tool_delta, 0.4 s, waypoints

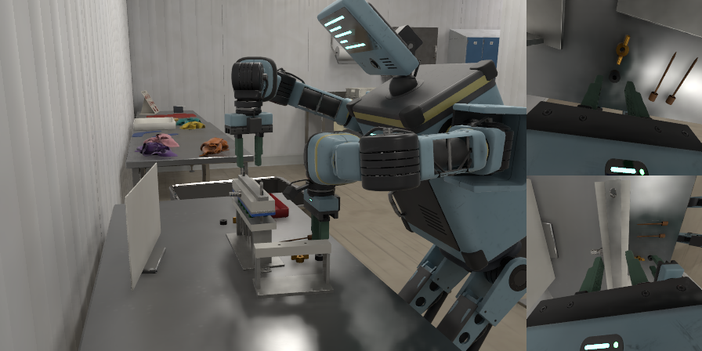R -37 219 1151, 0 100 0, 91 0 41, 38. L 134 402 1069, 0 100 0, -24 0 97, 38. Base. Camera 449, 0 22 98, 100 1 0

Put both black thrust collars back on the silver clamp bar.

R625500500499500450500 L500500500500500500500 B500500500
